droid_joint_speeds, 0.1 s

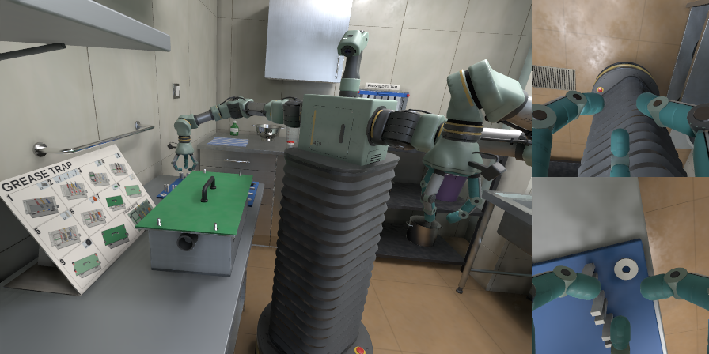R joints 80 90 -104 64 -101 81 -52, 284 -730 51, 0 1 -100, -100 0 0, 38, tips 0 -27 132, 23 14 132, -23 13 133. L joints 109 87 -84 131 -125 138 -15, 287 407 275, 0 0 -100, 99 -17 0, 34, tips 0 25 147, 21 -13 146, -22 -13 147. Torso joints 433. Base. Camera 881 532 492, -65 -69 -32, -75 66 7

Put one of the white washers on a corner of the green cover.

[-0.14, -0.07, -0.05, -0.11, 0.20, -0.16, -0.03, 0.73, 0.000, 0.000, 0.000, 0.000, 0.000, 0.000, 0.000, 0.000, 0.000, 0.00, 0.00, 0.00, 0.00, 0.00, 0.00, 0.00, 0.76, 0.000, 0.000, 0.000, 0.000, 0.000, 0.000, 0.000, 0.000, 0.000, 0.000, 0.000, 0.000, 0.00]
